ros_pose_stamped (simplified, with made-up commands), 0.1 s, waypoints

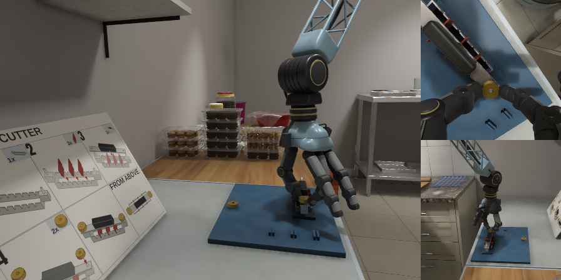R 682 -92 70, -2 6 -100, -41 91 6, 21, tips 0 -24 175, 30 103 173, 0 21 177, -30 104 173. Camera 1005 537 334, -16 -97 -19, -99 17 -2
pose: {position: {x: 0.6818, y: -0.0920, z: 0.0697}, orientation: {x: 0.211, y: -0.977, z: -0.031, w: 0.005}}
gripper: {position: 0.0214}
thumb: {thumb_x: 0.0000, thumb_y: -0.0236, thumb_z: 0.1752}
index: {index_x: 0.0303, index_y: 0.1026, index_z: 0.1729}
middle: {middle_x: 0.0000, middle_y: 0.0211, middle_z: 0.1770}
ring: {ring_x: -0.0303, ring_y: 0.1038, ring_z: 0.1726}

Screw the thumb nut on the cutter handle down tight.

pose: {position: {x: 0.6818, y: -0.0915, z: 0.0702}, orientation: {x: 0.159, y: -0.987, z: -0.032, w: 0.005}}
gripper: {position: 0.0076}
thumb: {thumb_x: 0.0000, thumb_y: -0.0172, thumb_z: 0.1733}
index: {index_x: 0.0303, index_y: 0.0980, index_z: 0.1752}
middle: {middle_x: 0.0000, middle_y: 0.0129, middle_z: 0.1741}
ring: {ring_x: -0.0303, ring_y: 0.1029, ring_z: 0.1731}
